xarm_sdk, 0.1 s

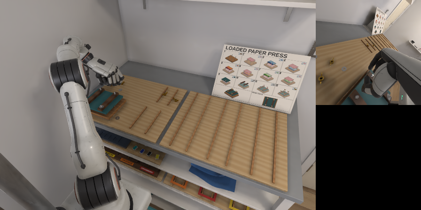R 586 348 107, -1 -3 -100, 35 -94 2, 15, tips 24 41 154, 24 92 156, 9 62 106, -14 57 94, -30 55 84. Base. Camera -103 -316 742, 66 36 -66, 44 -90 -5
arm.set_servo_cartesian([586.5, 348.4, 107.5, 178.6, 0.8, 20.2])
arm.set_gripper_position(95)
arm.move_thumb(24.1, 40.7, 154.4)
arm.move_index(24.4, 92.4, 156.1)
arm.move_middle(9.0, 62.0, 105.6)
arm.move_ring(-13.8, 57.2, 93.6)
arm.move_little(-30.4, 55.3, 84.5)
base.move(0.0, 0.0, 0.0)

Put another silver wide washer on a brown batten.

arm.set_servo_cartesian([613.8, 353.7, 106.4, 178.6, 0.2, 34.7])
arm.move_thumb(23.8, 40.7, 154.1)
arm.move_index(24.3, 92.4, 156.0)
arm.move_middle(8.9, 62.0, 105.7)
arm.move_ring(-13.9, 56.9, 93.0)
arm.move_little(-29.5, 55.3, 84.0)
